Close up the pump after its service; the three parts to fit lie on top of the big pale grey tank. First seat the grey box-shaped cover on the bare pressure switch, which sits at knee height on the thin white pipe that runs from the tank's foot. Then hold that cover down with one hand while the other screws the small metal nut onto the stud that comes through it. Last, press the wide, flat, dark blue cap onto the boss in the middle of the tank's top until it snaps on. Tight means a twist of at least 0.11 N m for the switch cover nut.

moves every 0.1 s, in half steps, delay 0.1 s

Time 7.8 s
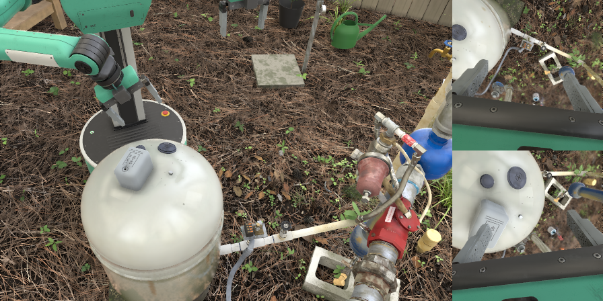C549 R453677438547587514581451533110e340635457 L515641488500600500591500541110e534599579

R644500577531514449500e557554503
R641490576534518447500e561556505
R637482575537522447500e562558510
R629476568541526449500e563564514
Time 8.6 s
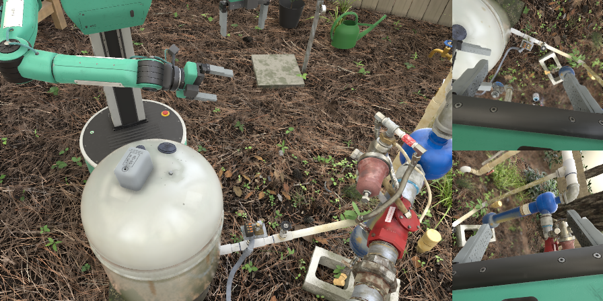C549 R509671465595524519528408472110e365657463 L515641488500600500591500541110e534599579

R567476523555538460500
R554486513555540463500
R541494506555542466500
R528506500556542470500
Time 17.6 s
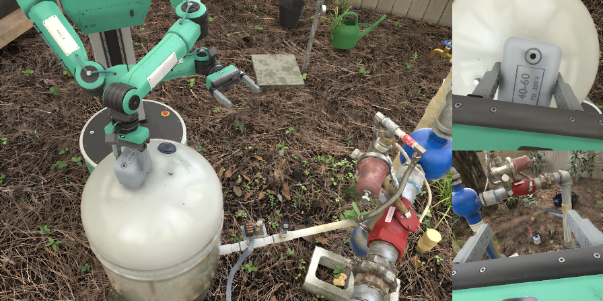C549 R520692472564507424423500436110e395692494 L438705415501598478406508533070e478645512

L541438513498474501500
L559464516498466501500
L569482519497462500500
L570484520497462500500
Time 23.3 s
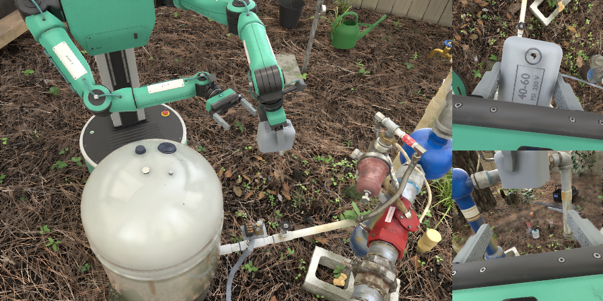C549 R520719472564507423423500436110e395719494 L546705444527596504518499402070e517656535

R498540501e504544502 L497540503e491548492
R498540501e504544502 L497540503e491548492
R498542501e503544503 L497542503e491550492
R498542501e503542503 L496540501e491548492
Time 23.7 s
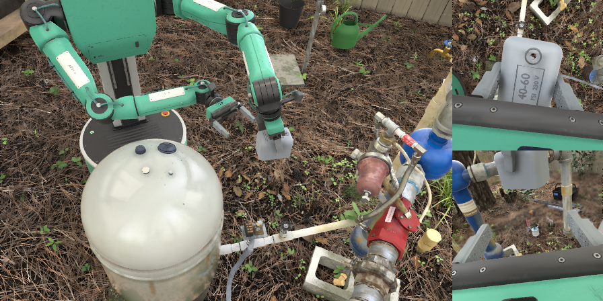C549 R521729472564507423423500436110e395728494 L546714444527596504518499402070e517666535

R497538503e501540502 L497536503e491546492
R496538501e501542502 L497538503e492546493
R497538500e501540502 L497538503e492546493
R497536500e504538502 L497536503e491544492
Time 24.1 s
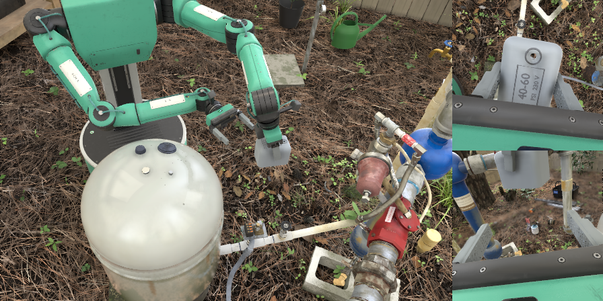C549 R520737472564507423423500436110e395737494 L546723444527596504518499402070e517675535

R498538501e504538502 L497536503e491544492
R498540501e503540500 L497538503e492546493
R498542501e503544503 L497542503e492548493
R497538500e501544502 L497538503e492546493
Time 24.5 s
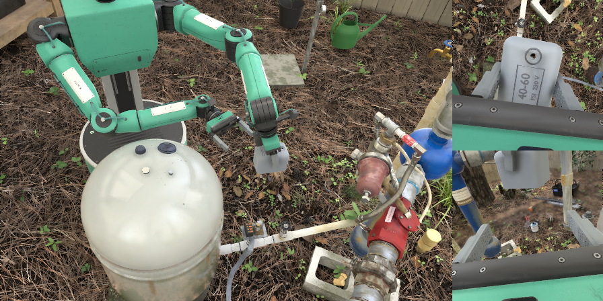C549 R521746472564507423423500436110e395746494 L546732444527596504518499402070e517683535

R496538501e501542502 L497538503e491548492
R497538503e503540500 L497536503e491546492
R498542501e504542502 L497542503e491548492
R498538501e504544502 L498540501e492546493
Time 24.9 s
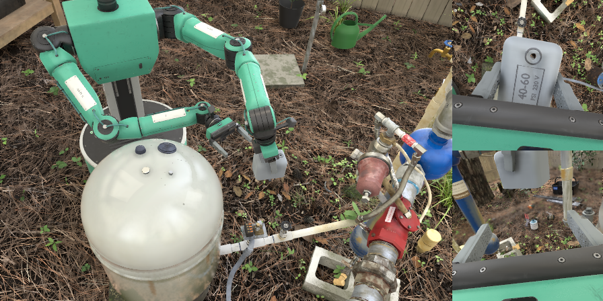C549 R520755472564507423423500436110e395754494 L546740444527596504518499402070e516692535

R497532500e503542500 L498534501e491544492
R498524501e503534500 L497522503e491538492
R498516501e503522500 L497514503e492526493
R498506501 Le494514492
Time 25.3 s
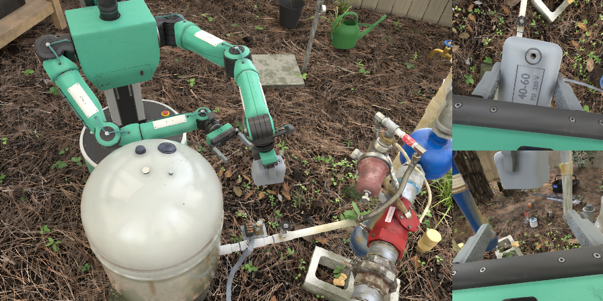C549 R521761472564507423423500436110e395762494 L546746444527596504518499402070e516699535

hold
hold
hold
hold
R497502503 L497502503
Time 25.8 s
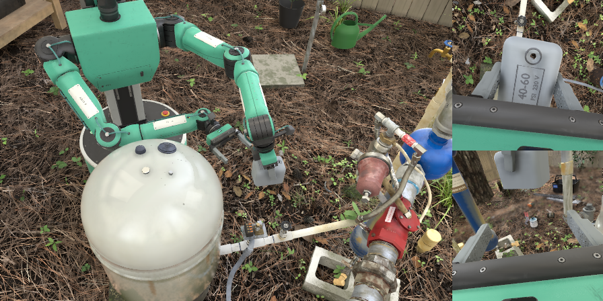C549 R521761472564507424423500436110e395762494 L546747444527596504518499402070e516700535

R497508503e501510502 L497508503e494514492
R498518501e501520502 L497516503e491524492
R499526498e503530500 L498526501e491534492
R497532500e501536502 L498534501e492540493
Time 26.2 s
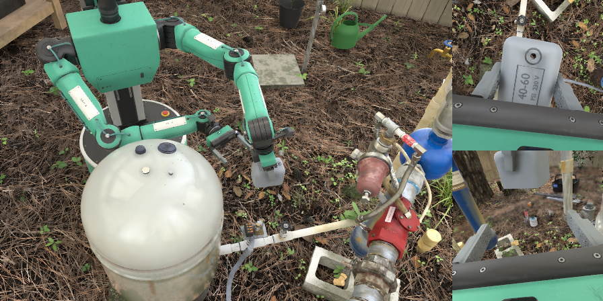C549 R520765472564507423423500436110e395766494 L546751444527596504518499402070e516703534

R498540501e503542503 L497540503e495546494
R498550501e501546504 L497548503e495552494
R498552501e501548504 L497550503e495552494
R497548500e503546503 L498548501e494550492
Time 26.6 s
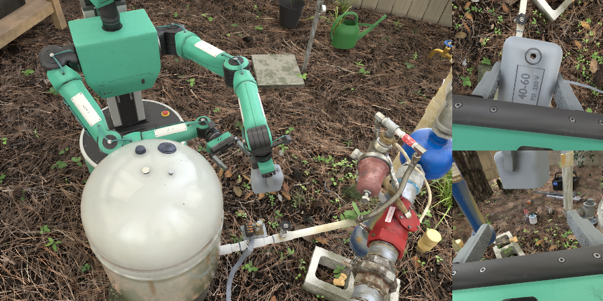C549 R521775472564507424423500436110e395775494 L546761444527596504518499402070e516713535

R497542500e501544502 L497540503e494548492
R498540501e501542502 L497540503e494548492
R498538501e503540500 L497538503e492546493
R498542501e501544502 L498542501e494548492
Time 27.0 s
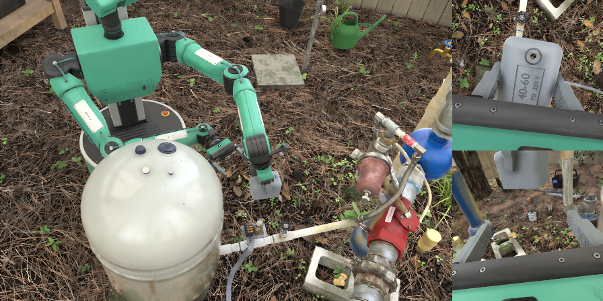C549 R521785472564507423423500436110e395784494 L545770444527596504518499402070e516722535

R497540500e501544502 L498540501e494548492
R497538500e501542502 L498538501e494546492
R498536501e501540502 L497536503e493544495
R498540501e503542503 L497540503e495546494
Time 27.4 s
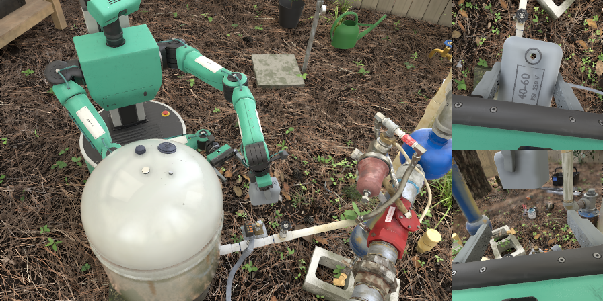C549 R520793472564507423423500436110e395793494 L545779444527596504518499402070e516731534

R498540501e503542503 L498540501e495546494
R498536501e503540500 L498534501e492542493
R498540501e501542502 L497538503e493546495
R498542501e501544502 L497540503e495548494
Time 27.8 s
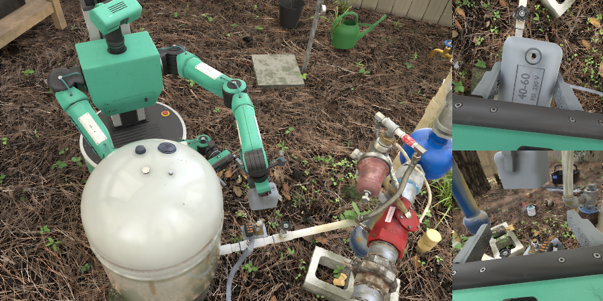C549 R520802472564507423423500436110e395802494 L545787444527596504518499402070e516739534

R498542501e501544502 L498544501e495548494
R497538500e501542502 L498538501e492546493
R497538500e501542502 L498536501e495544494
R498538501e501540502 L498538501e495544494
